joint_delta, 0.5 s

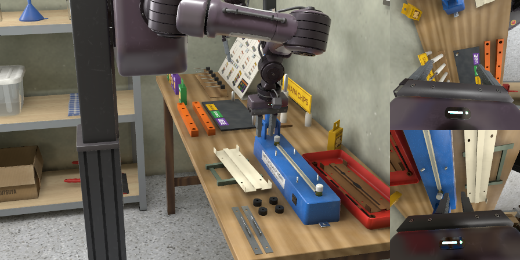R joints 82 20 -107 103 -64 -11 80, 385 7 117, 1 15 -99, -100 -2 -1, 28. L joints 134 79 -131 127 -74 4 -150, 411 304 281, 19 -11 -98, -94 27 -22, 110. Torso joints 789. Base. Camera -105 -1372 726, 18 91 -38, 98 -20 -1

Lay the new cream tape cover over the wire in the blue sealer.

R474475445592461417595500 L498499499498502499499500 B500500500
